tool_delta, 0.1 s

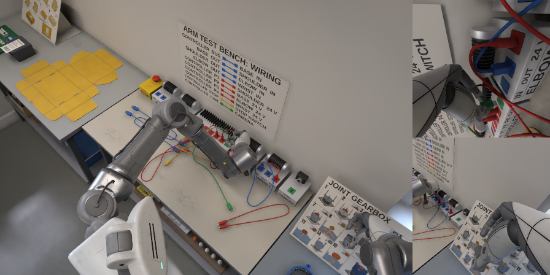R 421 936 361, -32 94 13, 37 0 93, 10, tips 17 32 122, 18 70 124, 7 47 81, -11 43 71. L 108 1165 879, -60 57 56, -68 -1 -73, 1, tips 17 -39 133, 17 -64 135, 7 -48 68, -11 -46 60. Base. Camera 2058, 0 79 61, 100 0 0

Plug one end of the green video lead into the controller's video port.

R500500500500500500499t500500500i500500500m500500499r500500500 L501500499501500500499t502480493i504522491m500499499r500499500 B500500500
